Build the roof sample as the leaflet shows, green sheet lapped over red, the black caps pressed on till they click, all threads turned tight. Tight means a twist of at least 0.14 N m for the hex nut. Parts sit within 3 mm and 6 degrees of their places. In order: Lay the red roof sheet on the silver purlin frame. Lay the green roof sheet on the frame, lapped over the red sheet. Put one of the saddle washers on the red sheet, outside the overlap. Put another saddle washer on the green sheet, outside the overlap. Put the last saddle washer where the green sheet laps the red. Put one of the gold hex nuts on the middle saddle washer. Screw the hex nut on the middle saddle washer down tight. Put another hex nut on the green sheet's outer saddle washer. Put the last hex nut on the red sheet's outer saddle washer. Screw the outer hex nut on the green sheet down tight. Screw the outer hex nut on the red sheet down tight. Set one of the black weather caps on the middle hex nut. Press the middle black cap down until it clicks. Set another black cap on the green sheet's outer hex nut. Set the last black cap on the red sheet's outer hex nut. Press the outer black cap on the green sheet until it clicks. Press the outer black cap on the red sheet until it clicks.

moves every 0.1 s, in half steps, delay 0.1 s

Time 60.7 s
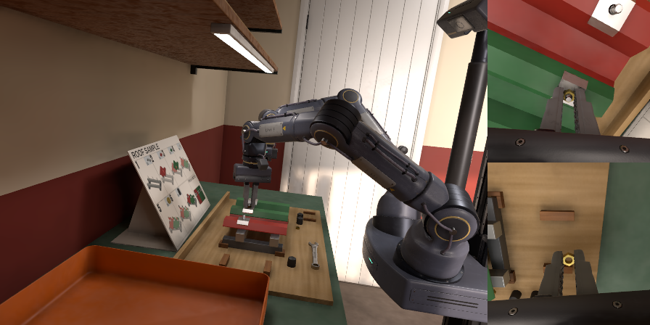C511 R530582575500600500505500600012e605503588 L517589511500600500400500490012e560515447

L501498499500620500500
L501498499500622500500
L501498499500620500500
L501498499500622500500e487526491
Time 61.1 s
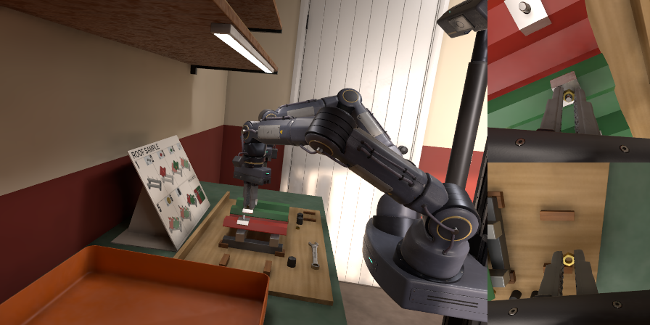C511 R530582575500600500505500600012e605503588 L517589511500600500436500577012e557520444

L501498499501620501500
L501498499501620501500
L501498499499622501500
L501498499499614501511e490522496
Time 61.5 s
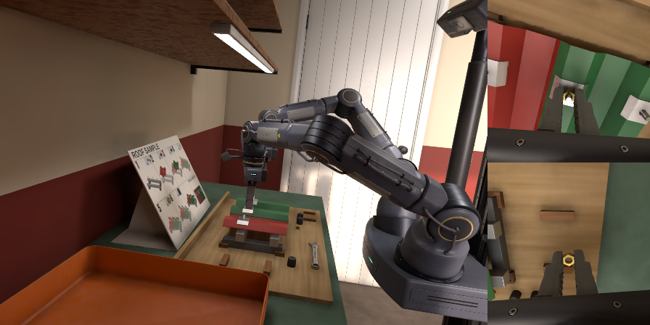C511 R530582575500600500505500600012e605503588 L517590511500600500507500600012e555524442

L501498499500572500500
L501498499500530500500
hold
hold
